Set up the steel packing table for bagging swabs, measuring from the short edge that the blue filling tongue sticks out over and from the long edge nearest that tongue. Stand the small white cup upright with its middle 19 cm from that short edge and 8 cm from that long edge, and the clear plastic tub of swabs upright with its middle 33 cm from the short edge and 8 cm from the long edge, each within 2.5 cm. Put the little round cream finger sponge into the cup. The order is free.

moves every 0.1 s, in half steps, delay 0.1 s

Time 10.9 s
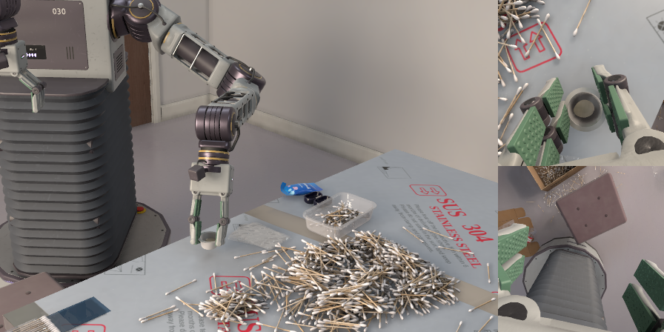C523 R373613593499600501400499502112e279568627 L486659540495590456401500511037e499617665

L499496501
hold
L497496500
L484496490500498500500
L469496478500496500500
L447496459500494500500
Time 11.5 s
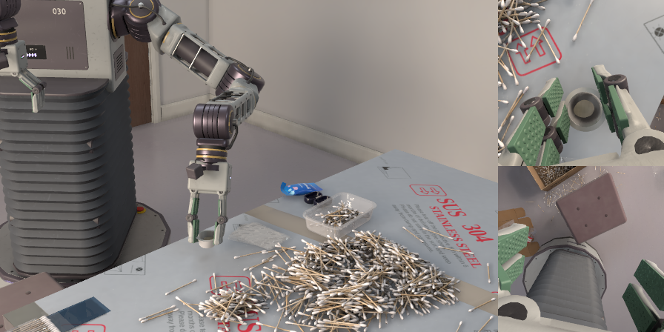C523 R373613593499600501400499502112e279568627 L483659538495590457400500510037e497618662

L433494445499492499500
L422494437499490499500
L419492434499490499500
L416492434499490499500
L416492434499490499500
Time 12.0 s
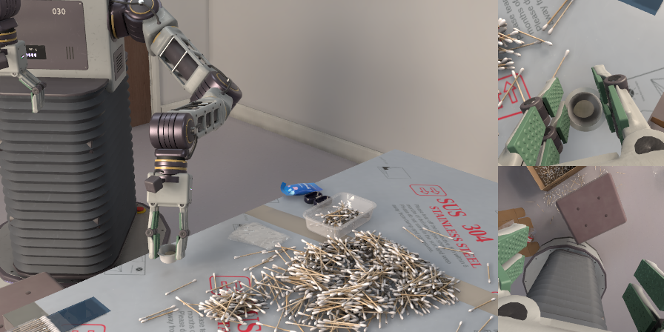C523 R373613593499600501400499502112e279568627 L463659520499590457400500501037e479619644

L418494435499490499500
L420496438499490499500
L438510452499492499500
L457522469497494500500
L480528486
